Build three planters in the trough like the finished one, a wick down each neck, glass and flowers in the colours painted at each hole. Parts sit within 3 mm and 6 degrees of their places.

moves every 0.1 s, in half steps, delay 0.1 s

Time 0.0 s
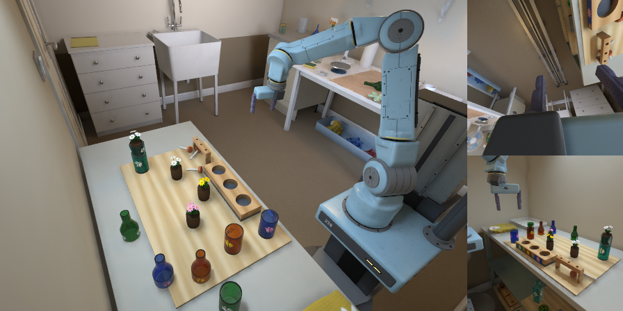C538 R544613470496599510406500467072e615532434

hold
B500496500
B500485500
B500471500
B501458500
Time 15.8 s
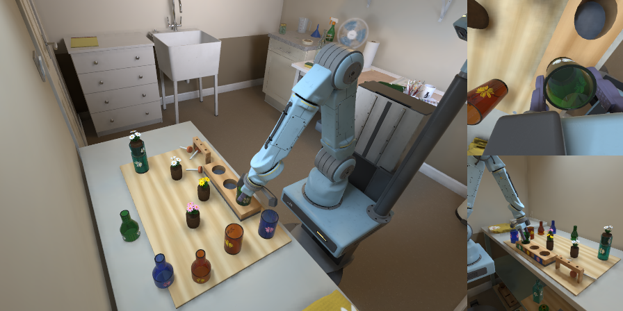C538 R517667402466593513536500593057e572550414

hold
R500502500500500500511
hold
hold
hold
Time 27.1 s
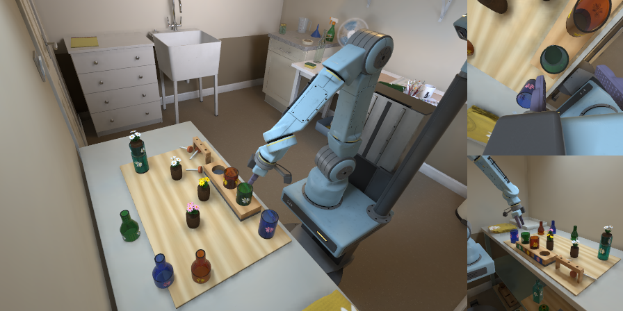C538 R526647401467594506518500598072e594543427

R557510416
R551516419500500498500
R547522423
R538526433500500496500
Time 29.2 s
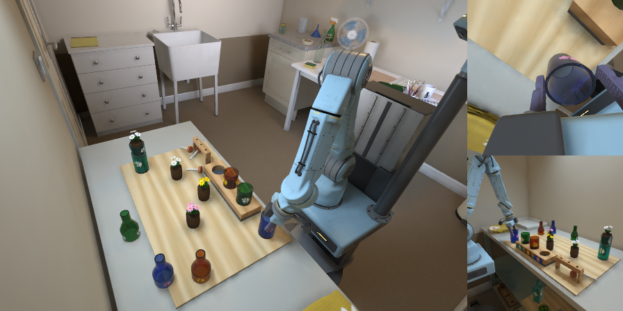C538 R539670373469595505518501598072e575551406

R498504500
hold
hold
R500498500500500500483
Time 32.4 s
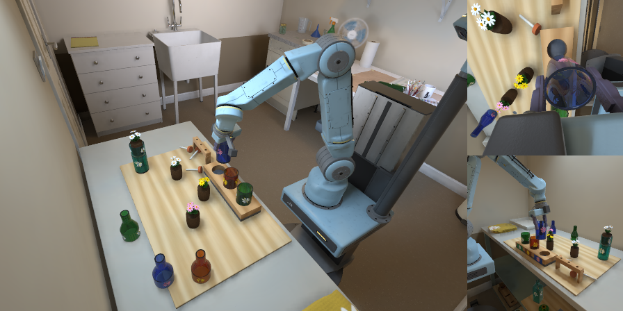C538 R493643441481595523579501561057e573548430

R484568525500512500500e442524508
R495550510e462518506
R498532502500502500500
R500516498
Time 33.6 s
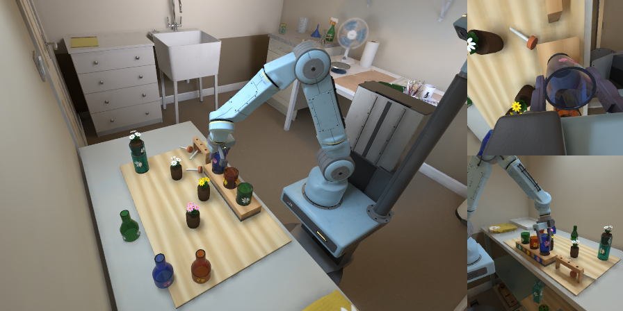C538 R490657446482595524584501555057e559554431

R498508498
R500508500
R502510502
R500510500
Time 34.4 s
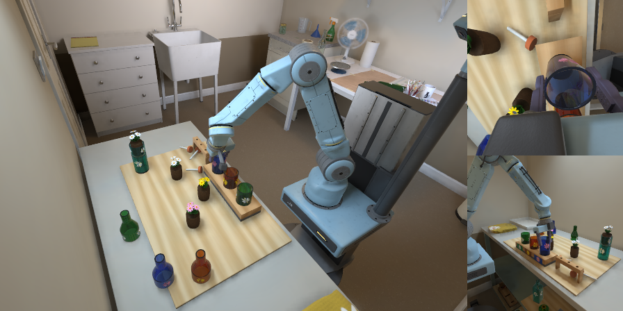C538 R489661446482595526584501555057e556555430

R500516500
R500518500
R500518500
R500516500
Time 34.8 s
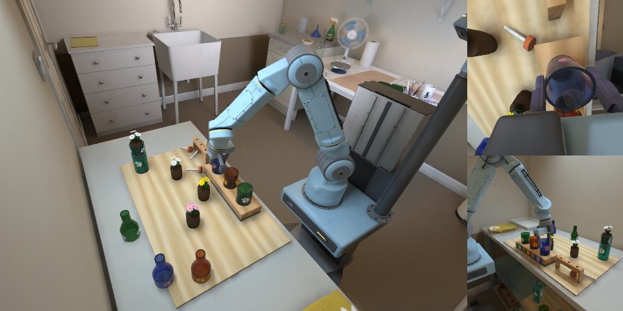C538 R489664446482595526584501555057e554557429

R500512500
R500508498
hold
hold
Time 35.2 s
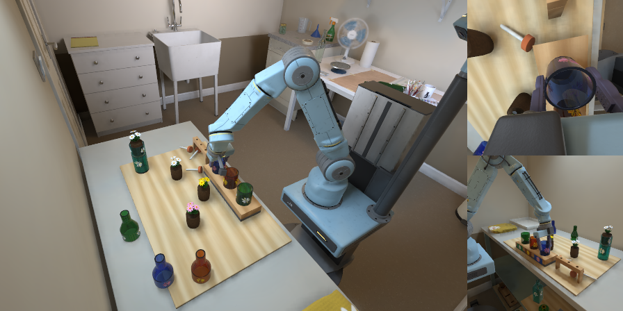C538 R489667446482595526584500555057e552558429

R500498500
R500498502
hold
R500500502
R500502500
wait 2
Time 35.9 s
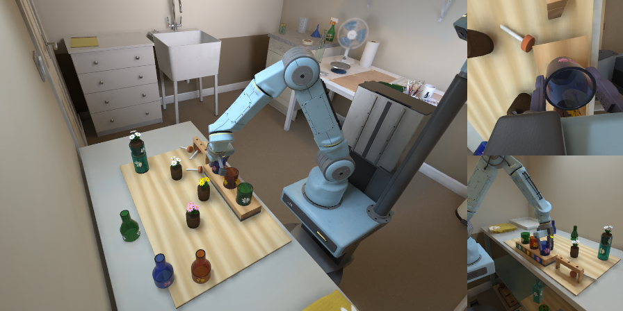C538 R489667446482595526584501555057e552558429

R500500500500500502511
hold
hold
hold
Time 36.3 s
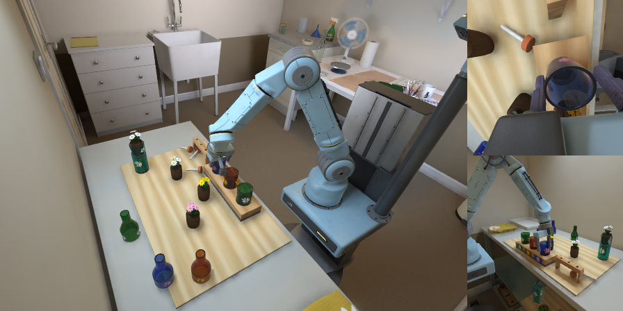C538 R489667446481595526584501555068e552558429

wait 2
R500486494
R501466488
R507440480
R506422476498502498500
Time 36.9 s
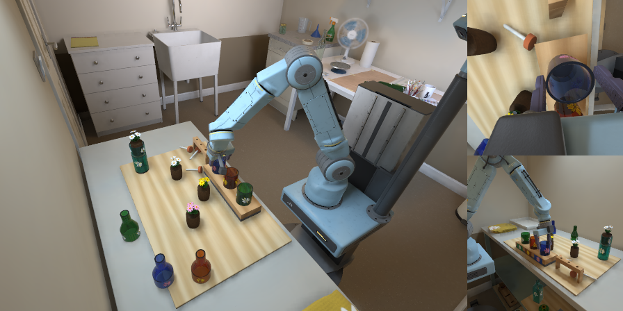C538 R489664445482595526584501555068e554556428

R486428463488506497500
R461452452478510495500
R449478453472512494500
R447492455468514494500
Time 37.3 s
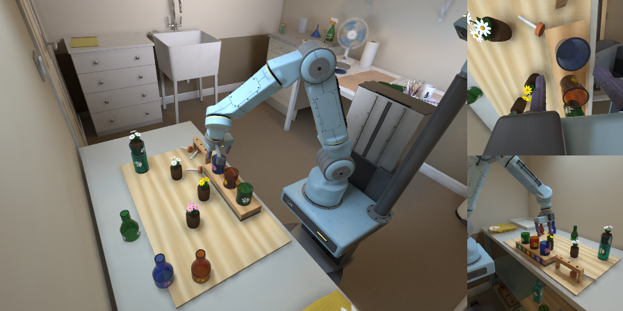C538 R486649437484597519586504551068e561553429

R447500459464514494500
R447504459464514494500
R447506461466516496500e452532531
R447508461466516494500
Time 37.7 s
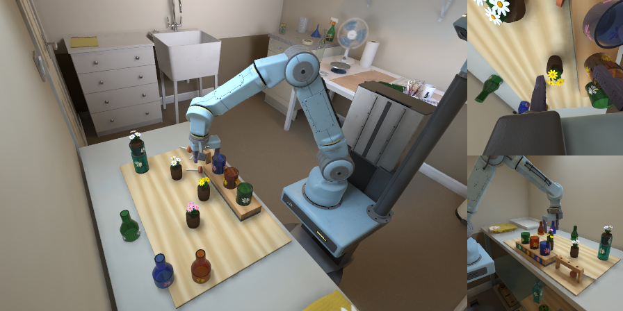C538 R475648427490599495591511540068e551558434

R448508463466514494500
R447508461466514496500
R447510461466514494500
R448510463466516494500
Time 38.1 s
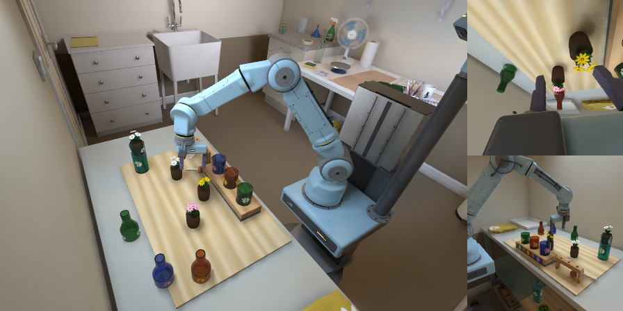C538 R464650419492595471595516526068e541566440

R447512461466516494500
R449510461466514496500
R447512461466514496500
R447512461466516494500
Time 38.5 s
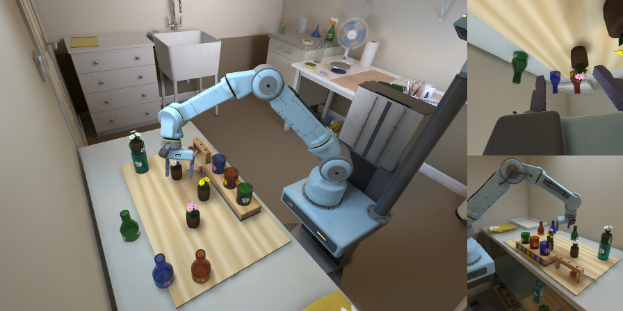C538 R452652410492585448598516511068e531576444

R447512461466516494500
R449512461466514494500
R451514459466514494500
R451516459466516494478
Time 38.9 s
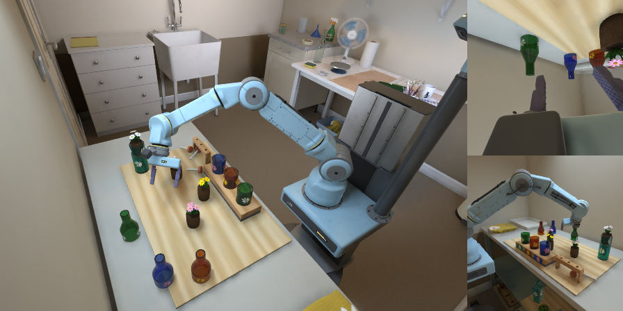C538 R441654401489570429599512496068e522589447

R453514459466516496500
R455514459468514496500
R459516461472512496500
R466516462478510495500
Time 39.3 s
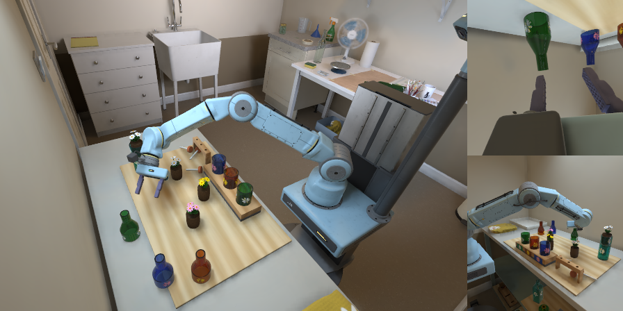C538 R431657392483550415598505483047e515602449

R476514467486508499500
R486510475494504500500
R495504486e496512500
hold
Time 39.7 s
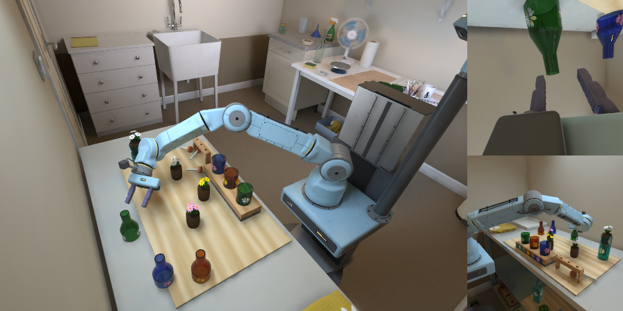C538 R425660385479541411597501478046e511610446

hold
hold
hold
hold
R491510485
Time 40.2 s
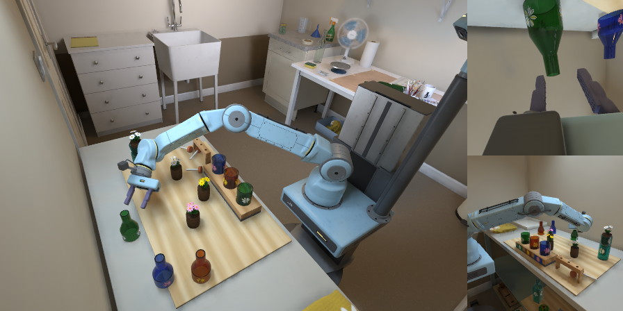C538 R425660385479541411597501478046e511611447

R484520467
R485526455
R491520458
R496514470
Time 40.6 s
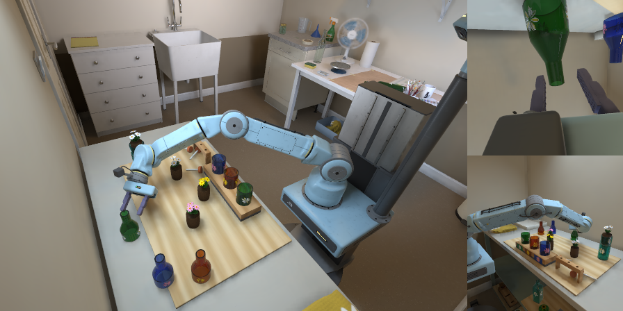C538 R423663379479541411598501478046e508616442

R499510482
R499502492
R502500496
hold
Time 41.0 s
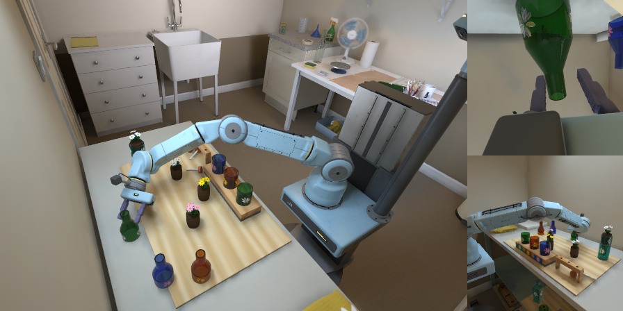C538 R422665374479541411597501478046e507618439

R500500500500498500476
hold
R500500500500500500500
R500500500
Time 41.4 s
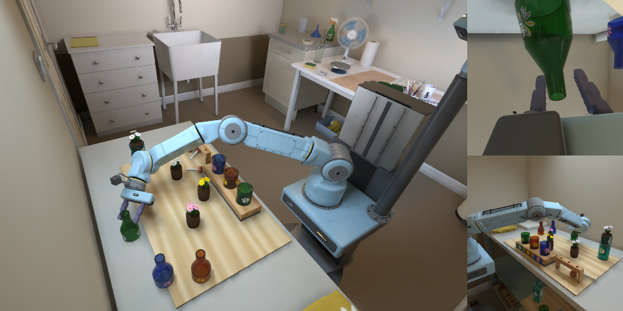C538 R422665374480541411598501478037e507618439

hold
R500500500500500500492
hold
hold
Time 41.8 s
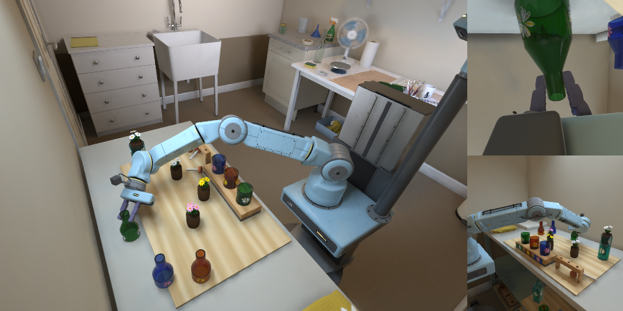C538 R422665374480541411598501478026e507618439

R500500500500500500504
hold
hold
hold
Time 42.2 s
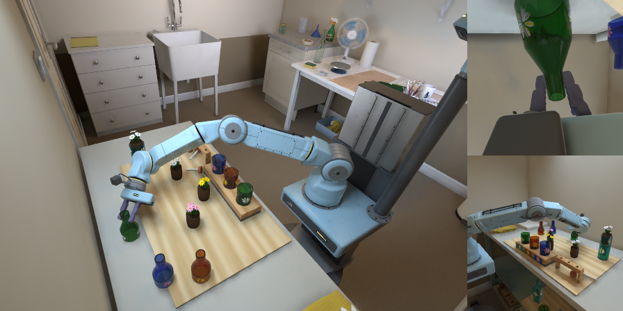C538 R422665374480541411598501478026e507618439

hold
R500484500
R500468500504500500500
R504460504514496501500
R508466507526494500500
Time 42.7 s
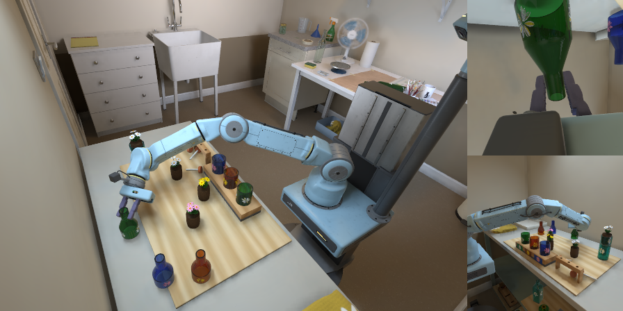C538 R423661374480543412598502479026e508616438

R513472511532494500500
R517480511536494502500
R521488515538494502500
R523492517536494500500
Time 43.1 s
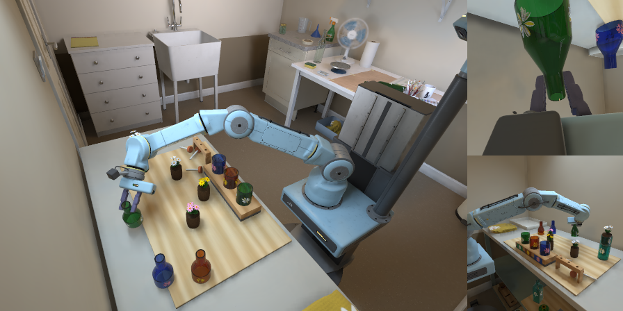C538 R426656377483563424598507484026e511606433

R523498519536492500500
R523502521536492500500
R525504518536492500500
R527506518538492500500
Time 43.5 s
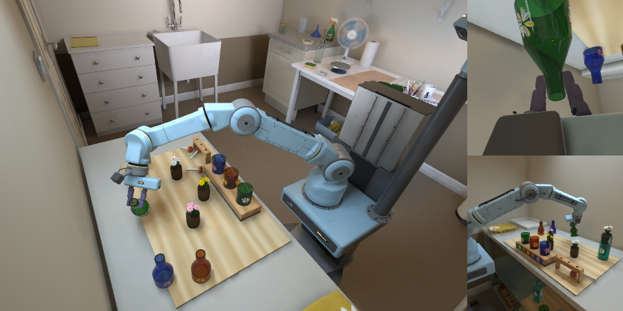C538 R431656381487581443599511492026e515598426

R525510518538494502500
R523510519536494502500
R523512521536492500500
R521516519538492500500
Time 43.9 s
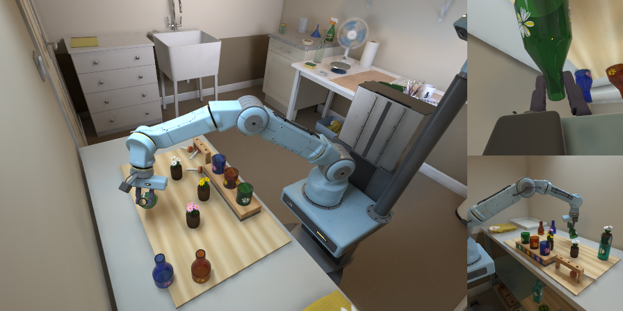C538 R436658385488594467599513501026e519592419

R521518517538494502500
R519518517536494502500
R519518517536492500500
R517520515538492500500
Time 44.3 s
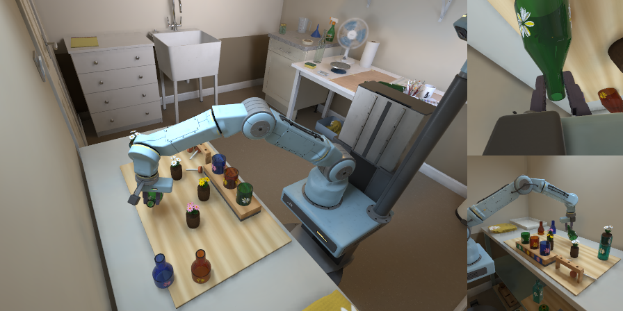C538 R441661389488599493599512509026e523589410

R515524513538492500500
R513524515536494502500
R511524513536494502500
R511522511536492500500
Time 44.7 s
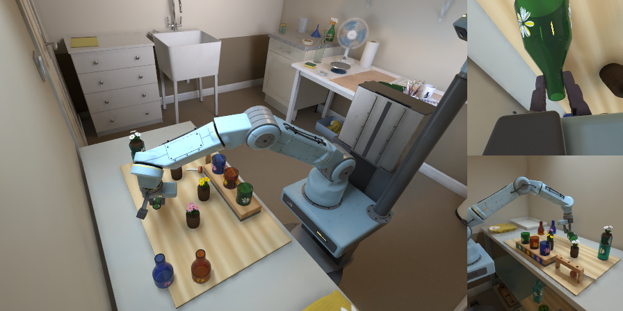C538 R444667392487597520598509517026e525591400

R509524509538492500500
R507524510538494502500
R505526508536494502500
R505528508532494500500
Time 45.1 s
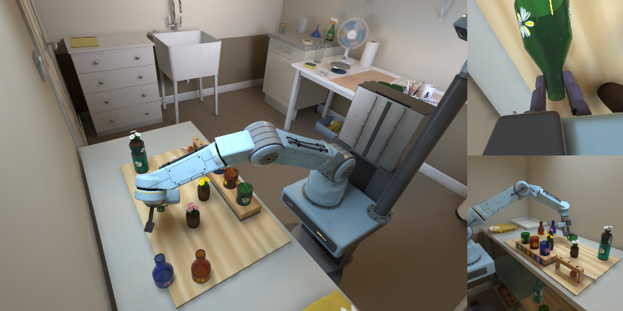C538 R445672394485588545597504525026e527596389

R502536506522496501500
R502544502510498501500
R500538500
R500524500
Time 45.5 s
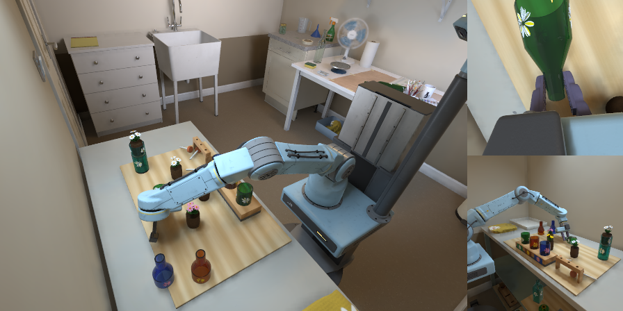C538 R446680396483581556596501528026e526604382

R500510500
hold
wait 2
R500500500500500500510
hold
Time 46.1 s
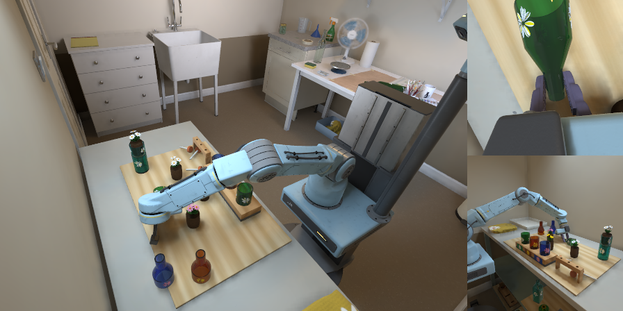C538 R446682395483581556596501528026e526606382

R500500500500500500511
hold
hold
hold
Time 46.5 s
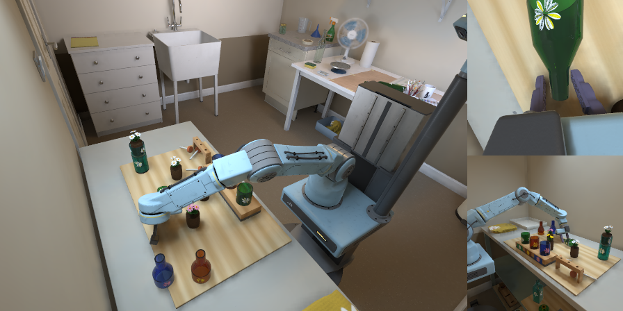C538 R446682395483581556596501528037e526606382

hold
hold
hold
hold
R499488490
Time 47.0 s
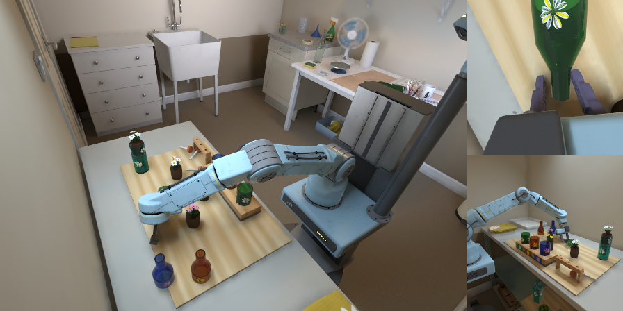C538 R446682395483581556596501528037e526606382

R499474480500500498500
R502456476490500497500e503474516
R505448482480502495535e504456532
R502448496472504494500
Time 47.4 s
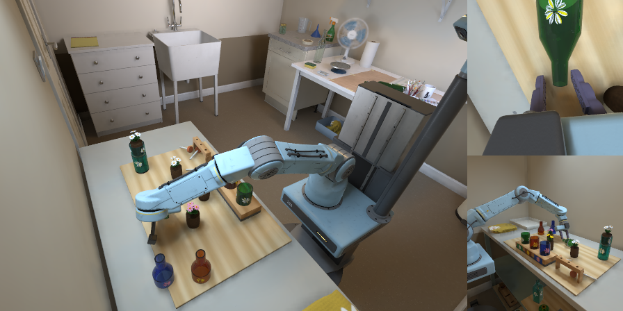C538 R446675392485584552596501527037e526603382

R498462506465502492500
R497472520463502492500
R496476526463504492500
R494484528463504490500
